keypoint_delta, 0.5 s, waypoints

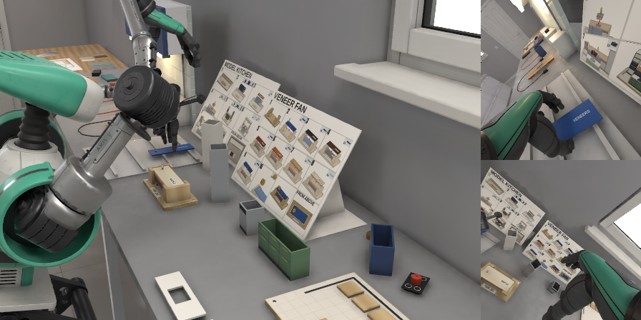R -173 280 1286, 0 100 0, 90 0 44, 96, tips 15 -12 123, 21 106 124, 4 106 125, -13 107 122, -28 104 102. L -246 649 1727, 1 100 1, 41 1 -91, 61, tips 15 -9 124, 24 -85 126, 6 -85 125, -10 -41 66, -21 -39 59. Base. Camera 685, -1 38 92, 100 1 0

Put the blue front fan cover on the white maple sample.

R500500500 L500514499500499500500499500t500500500i500499500m500500500r500501499l500500500 B500500500
